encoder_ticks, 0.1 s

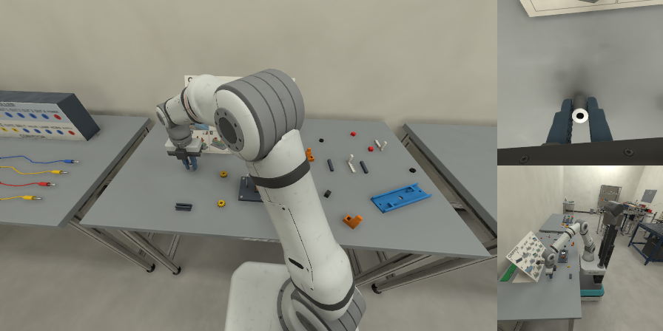R joints -47 28 91 -1 61 46, 447 412 28, 1 -1 -100, 2 -100 1, 17. Torso joints 328. Base. Camera 3 157 524, 68 6 -73, 8 -100 0
1513,2369,3080,2042,2743,2575,17,328,0,0,2048

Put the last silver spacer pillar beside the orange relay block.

1529,2318,3132,2042,2742,2521,8,328,0,0,2048
